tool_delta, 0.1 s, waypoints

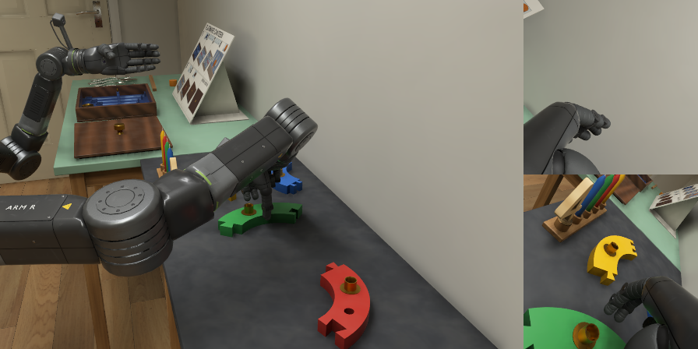R -8 420 884, 2 99 10, -38 -8 92, 62, tips 15 8 124, 24 85 126, 7 85 126, -10 40 66, -21 39 60. L -300 183 1205, 72 -9 -69, -69 1 -72, 96, tips 15 12 123, 21 -106 124, 4 -106 125, -13 -107 122, -28 -104 102. Camera 1255, 0 38 93, 100 0 0

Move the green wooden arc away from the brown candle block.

R501499509500501501499t500500500i500500500m500499500r500500500l500500500 L500500501500500500500
